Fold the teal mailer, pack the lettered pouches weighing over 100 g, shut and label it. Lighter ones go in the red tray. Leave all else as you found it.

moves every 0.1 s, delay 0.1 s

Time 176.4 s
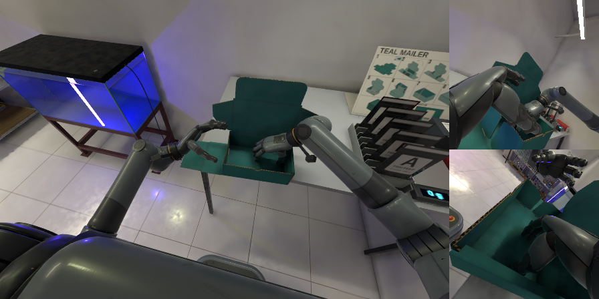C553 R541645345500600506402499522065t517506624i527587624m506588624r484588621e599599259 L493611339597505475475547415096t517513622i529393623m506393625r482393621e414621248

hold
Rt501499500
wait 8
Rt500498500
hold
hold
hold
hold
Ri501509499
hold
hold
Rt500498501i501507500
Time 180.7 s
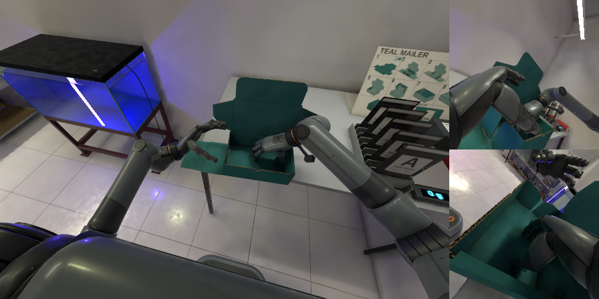C553 R541645345501600506402499522054t516517623i527588624m506587624r484588621e599599259 L493611339597505475475547415096t517513622i529393623m506393625r482393621e415621248

hold
hold
Rm500501500
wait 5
L482515501494497503500t500498501i500502501m500502500r500502501
L463529499489494506500t500496502i500503501m500503500r500504501e480489478
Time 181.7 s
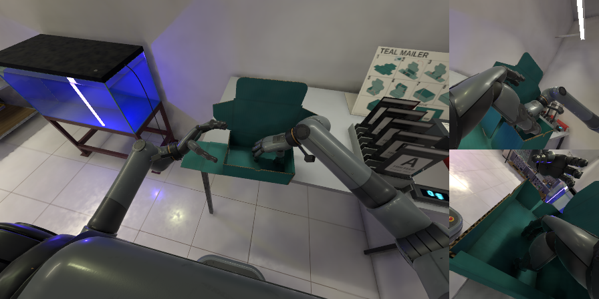C553 R541645345500600506402499522055t516517623i527587625m506588624r484588621e599599259 L492612339597505475476546415096t517513622i529393623m506393625r482393621e415621248

L457535493486492508500i500504501m500504500r500504500e476485471
R505515499 L462535488485491508500t500495501i500501500m500502500r500502500e478484468
L472534483484491508500t500498501i500503501m500499500r500503500
L482531478484492508500t500492502i500506501m500502500r500505500
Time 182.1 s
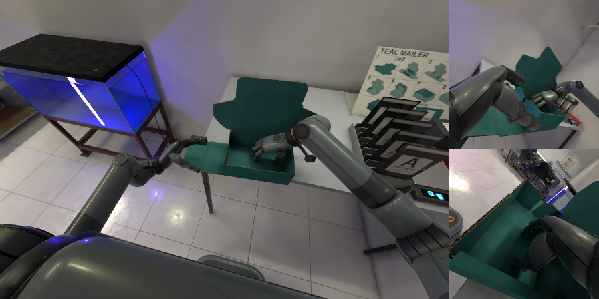C553 R541645345500600506402499522055t516516623i527587625m506588624r484588621e600599259 L475626335598512486483525405094t517507623i529397624m506396625r482397621e406615237

L494528468483494507500t500497500i500504500r500502500
L503525460482496506500t500496500i500504500m500505500r500505500
L509524461482497504500i500503499m500505500
L512527468484497502500t500499499i500503500m500505500
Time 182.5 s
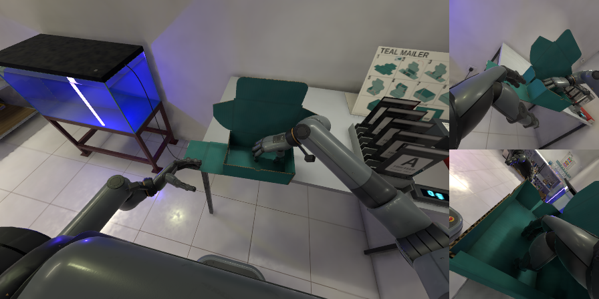C553 R541645345500600506402499522055t516516623i527587625m506588624r484588621e599599260 L472638320598519490490498401085t517502624i528403625m506400625r483403621e399605222

L511535484489495495500t500498500m500501500
L510540499495493488500t500491501i500505501m500503500
R505515499 L509530511499493489500t499500500i500499500m500502500
L508514520500496493500i500499500e519518512
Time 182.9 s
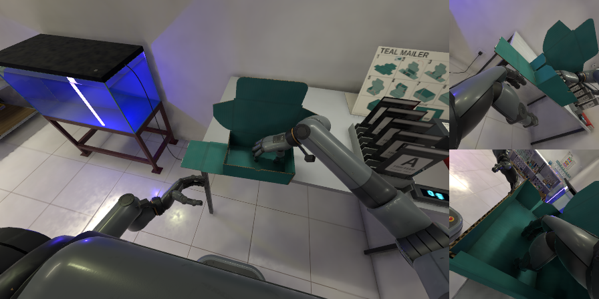C553 R541645345500600506402499522055t516516623i527587625m506588624r484588621e599599260 L476651314599510495496486401078t517499624i528406625m506403625r483404621e405607216

L506505529500498497500e504513523
L507501535
L506496530t500501500
L504490521500500502500
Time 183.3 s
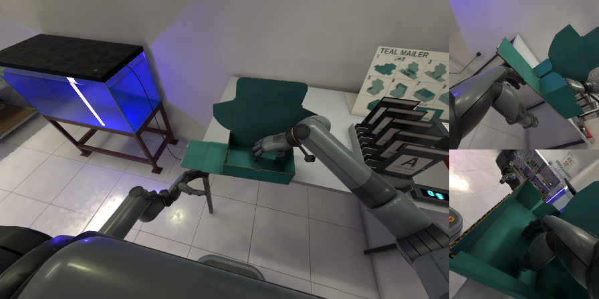C553 R541645345500600506402499522055t516516623i527587625m506588624r484588621e599599259 L479654327600502499500486401080t517501624i528405625m506405625r483404621e410614224

L502482511501501508500
L500475506503503514500
L500476503504504517500
L500480503505504518500
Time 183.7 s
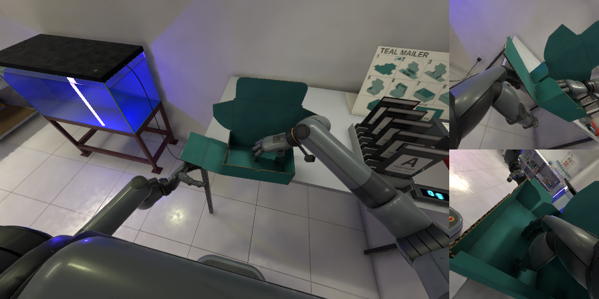C553 R541645345500600506402499522055t516516623i527587625m506588624r484588621e599599259 L479646331599517496498489401080t516502624i528406625m506405625r483404621e400609230

L500486502508506516500i500499499e466466526
L500491502510509513500e482479518
L499495502511510512500
L499495501512510512500
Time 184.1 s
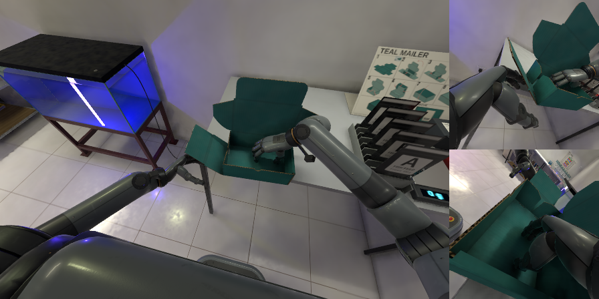C553 R541645345500600506402499522055t516516623i527587625m506588624r484588621e599599259 L478641330592539490489500401081t516502624i528405624m506405625r483404621e385596241

L499496500512510512500
L500496501511511512500i500501501
L501495502511511512500
L502491503512511511500i500502501
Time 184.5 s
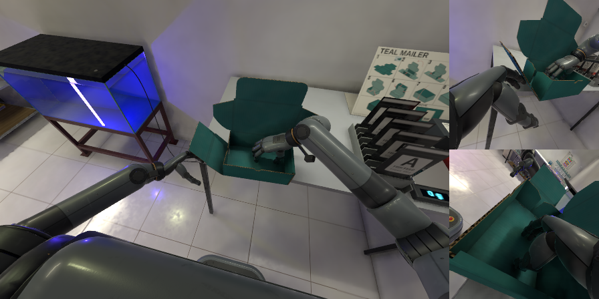C553 R541645345500600506402499522055t516516623i527587625m506588624r484588621e599599259 L477640330581557485473513405081t516502624i528404624m506405625r483404621e383592245

L504477508514512509500
L506464514514512507500i500501500
L507460518514512506500
L507465519513511505500
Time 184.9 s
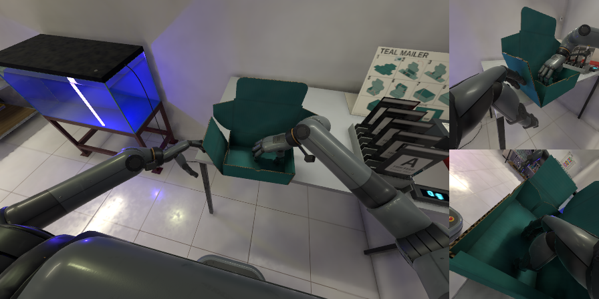C553 R541645345500600506402499522055t516516623i527587625m506588624r484588621e599599259 L478629333570570485455527415079t516502624i528407625m506405625r483404621e380587251

L506479513508507503500i500498500
hold
Li500498499
L501501502500500500500i500498499
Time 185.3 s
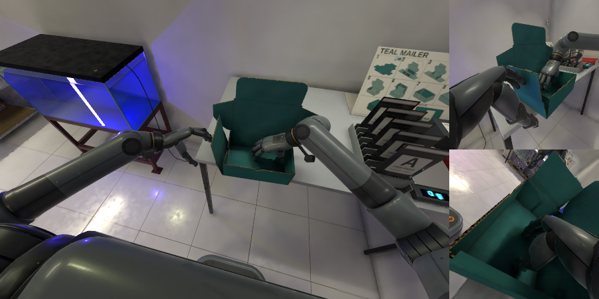C553 R541645345500600506402499522055t516516623i527587625m506588624r484588621e599599259 L479621337566574486447534423080t516502624i528406625m506405625r483404621e380586256

L503501502501501500500i500498499
L510500505505506501500i500498500
L518498508510511502500i500498500
L526497508513514503500
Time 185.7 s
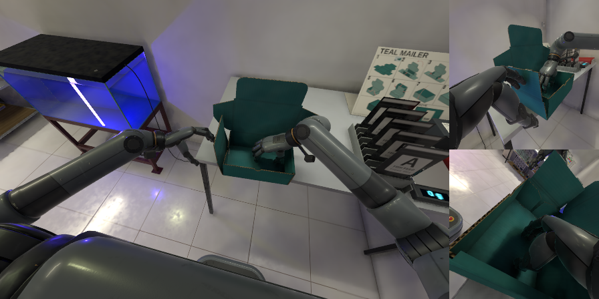C553 R541645345500600506402499522055t516516623i527587625m506588624r484588621e599599260 L482621338565575487442538428080t516502624i528405625m506405625r483404621e381587258

L530498505514514503500
L527500505513514504500
L522501506513514505500
L518503506513514505500
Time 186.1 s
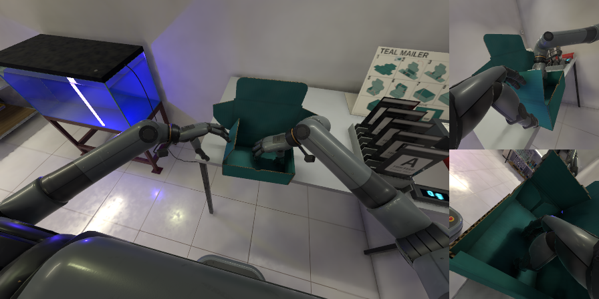C553 R541645345500600506402499522055t516516623i527587625m506588624r484588621e599599259 L492620340558581490427547451080t516502624i528405625m506405625r483404621e387593268

L516506506512514506500i500499500r500501500
L515508506512514507500t500496500i500503500m500501500
L515508506511514508500t501490501i500506501m500503500r500504500
L515509507510514509500t501481501i499511501m500506500
